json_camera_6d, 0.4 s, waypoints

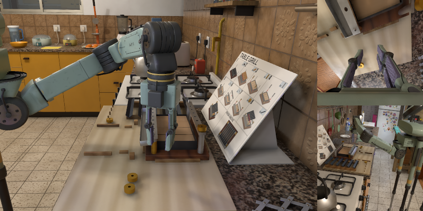R 4 83 647, -1 94 34, 95 11 -28, 38. Base. Camera 401, 1 -94 -34
{"arm": {"position": [0.004, 0.083, 0.647], "rotation": [0.302, -0.323, 0.897, 0.953, 0.114, -0.280], "gripper": 0.038}, "base": [0.000, 0.000, 0.000]}

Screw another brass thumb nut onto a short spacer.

{"arm": {"position": [-0.037, 0.109, 0.630], "rotation": [-0.315, -0.324, 0.892, 0.949, -0.092, 0.302], "gripper": 0.038}, "base": [0.000, 0.000, 0.000]}
